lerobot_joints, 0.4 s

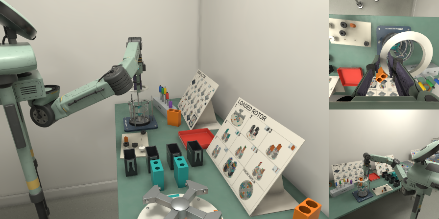R joints 42 111 -72 94 -67 105 -103, 702 81 241, 0 1 -100, 31 95 0, 21. Torso joints 618. Base. Camera 167 -1134 624, 47 81 -36, 86 -51 -3
{"j1.pos": 41.8, "j2.pos": 111.2, "j3.pos": -71.7, "j4.pos": 93.7, "j5.pos": -66.6, "j6.pos": 105.3, "j7.pos": -103.2, "grip.pos": 17, "t1.pos": 618.3, "forward.pos": 0.0, "left.pos": 0.0, "turn_left.pos": 0.0}

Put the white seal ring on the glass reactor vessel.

{"j1.pos": 41.7, "j2.pos": 110.8, "j3.pos": -72.6, "j4.pos": 94.6, "j5.pos": -67.4, "j6.pos": 104.8, "j7.pos": -102.8, "grip.pos": 10, "t1.pos": 618.3, "forward.pos": 0.1, "left.pos": 0.0, "turn_left.pos": 0.0}
